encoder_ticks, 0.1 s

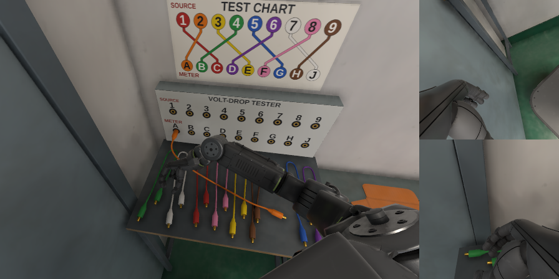R joints 24 32 -36 96 75 -59 13, 465 -58 1010, -39 56 -73, 87 49 -8, 29, tips 12 19 105, 20 60 105, 5 60 105, -9 34 55, -19 34 49. L joints -52 5 0 115 0 -46 0, 123 222 793, -34 7 -94, -94 4 34, 81, tips 13 10 103, 18 -89 104, 3 -90 105, -11 -90 102, -24 -88 86. Torso joints 903. Base. Head -26 47. Camera 123 -35 1573, 61 -30 -73, -43 -90 0
2318,2413,1638,3140,2903,1373,2192,29,12,19,105,20,60,105,5,60,105,-9,34,55,-19,34,49,1457,2102,2047,3353,2049,1529,2052,81,13,10,103,18,-89,104,3,-90,105,-11,-90,102,-24,-88,86,903,0,0,2048,1755,2583

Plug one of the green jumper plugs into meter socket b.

2424,2313,1545,3001,2898,1326,1956,29,12,18,105,19,60,105,5,61,105,-9,34,56,-18,34,48,1457,2103,2048,3353,2050,1528,2052,81,13,10,103,18,-89,104,3,-90,105,-11,-90,102,-24,-88,86,903,0,0,2048,1756,2582
